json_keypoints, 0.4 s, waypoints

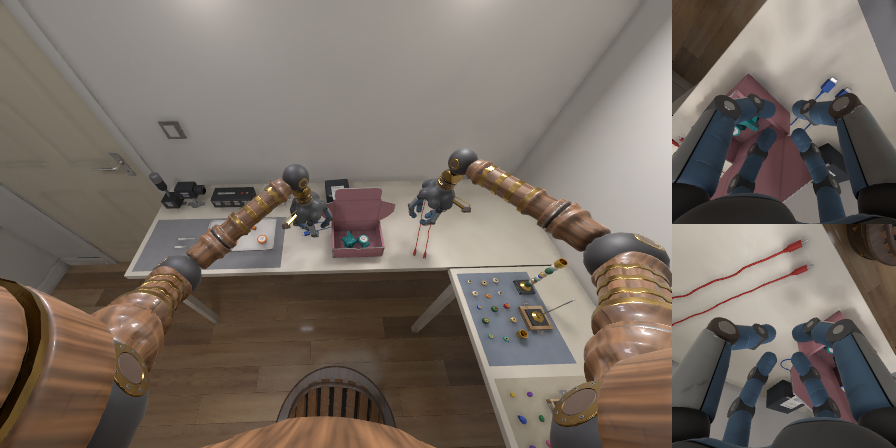R 757 -291 186, 5 17 -99, -14 98 16, 35, tips 0 -28 179, 27 0 179, 0 27 179, -27 0 179. L 689 132 158, 8 -14 -99, -18 97 -15, 36, tips 0 28 179, 28 0 179, 0 -28 179, -28 0 178. Base. Camera 113 4 944, 60 5 -80, 8 -100 0
{"right": {"points": [751.5, -310.6, 304.7, 760.7, -317.8, 182.1, 753.2, -263.7, 190.8], "thumb": [0.0, -27.5, 178.8], "index": [27.4, 0.0, 178.7], "middle": [0.0, 27.4, 178.7], "ring": [-27.4, 0.0, 178.7]}, "left": {"points": [679.4, 148.0, 276.6, 684.2, 159.0, 153.9, 694.3, 104.1, 162.3], "thumb": [0.0, 28.0, 178.9], "index": [27.5, -0.4, 178.7], "middle": [-0.2, -28.1, 178.9], "ring": [-28.0, -0.2, 178.5]}, "base": [0.0, 0.0, 0.000]}

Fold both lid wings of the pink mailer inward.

{"right": {"points": [772.9, -296.0, 304.1, 786.9, -294.5, 181.8, 765.7, -245.0, 192.3], "thumb": [0.0, -28.2, 179.3], "index": [27.3, 0.0, 179.0], "middle": [0.0, 27.3, 179.0], "ring": [-27.3, 0.0, 179.0]}, "left": {"points": [694.0, 185.4, 285.3, 706.8, 189.3, 162.8, 700.5, 134.1, 173.4], "thumb": [0.0, 27.6, 178.5], "index": [27.0, 0.0, 178.7], "middle": [-0.2, -28.2, 178.9], "ring": [-27.6, 0.0, 178.5]}}
